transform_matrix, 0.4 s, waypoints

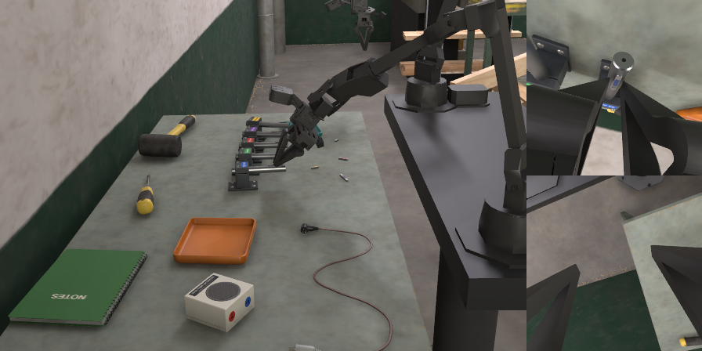R 276 -345 198, 0 3 -100, 8 100 3, 66. L 514 253 61, 66 3 -75, -9 100 -3, 11. Camera 444 1518 541, 7 -92 -38, -100 -6 -4
right matrix: -0.997 0.079 -0.001 0.276 0.079 0.997 0.027 -0.345 0.003 0.026 -1.000 0.198; gripper: 0.066
left matrix: -0.749 -0.085 0.658 0.514 -0.086 0.996 0.030 0.253 -0.657 -0.034 -0.753 0.061; gripper: 0.011

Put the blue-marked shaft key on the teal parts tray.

right matrix: -0.997 0.079 -0.001 0.276 0.079 0.997 0.027 -0.345 0.003 0.027 -1.000 0.198
left matrix: -0.761 -0.080 0.643 0.514 -0.074 0.997 0.036 0.252 -0.644 -0.021 -0.765 0.063; gripper: 0.000
